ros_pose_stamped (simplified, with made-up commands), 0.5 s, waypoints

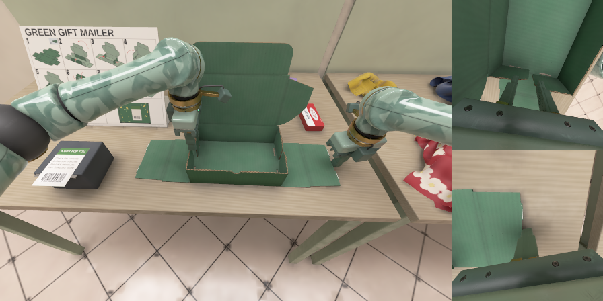R 535 -309 797, 11 -2 -99, 18 -98 4, 0. L 551 100 862, 3 2 -100, -100 1 -3, 37. Base. Camera 204 1 1229, 65 2 -76, 3 -100 0
right_pose: {position: {x: 0.5352, y: -0.3085, z: 0.7972}, orientation: {x: 0.994, y: 0.091, z: 0.055, w: 0.014}}
right_gripper: {position: 0.0000}
left_pose: {position: {x: 0.5506, y: 0.1002, z: 0.8623}, orientation: {x: -0.703, y: 0.711, z: -0.004, w: 0.017}}
left_gripper: {position: 0.0367}
base: {forward: 0.0000, left: 0.0000, turn_left: 0.000}

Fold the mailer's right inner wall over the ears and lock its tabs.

right_pose: {position: {x: 0.5324, y: -0.2984, z: 0.8208}, orientation: {x: 0.991, y: -0.025, z: 0.132, w: 0.003}}
right_gripper: {position: 0.0003}
left_pose: {position: {x: 0.5527, y: 0.1020, z: 0.8499}, orientation: {x: -0.704, y: 0.710, z: 0.000, w: 0.014}}
left_gripper: {position: 0.0384}
base: {forward: 0.0000, left: 0.0001, turn_left: 0.000}
